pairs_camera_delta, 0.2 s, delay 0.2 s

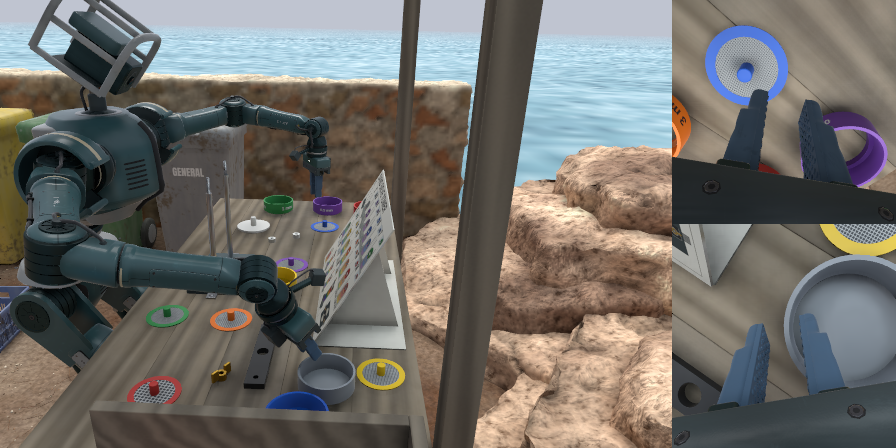R -50 231 931, 36 69 63, 68 28 -68, 24. L -65 -104 1632, -2 93 36, -45 -34 83, 25. Base. Camera 613, 2 -93 -37

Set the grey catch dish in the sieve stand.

R: position x=+0 y=+24 z=+8 rotation rx=-0.1 ry=+0.1 rz=-0.1 | L: position x=+0 y=+0 z=+0 | base forward=+0 left=+0 turn_left=+0.0
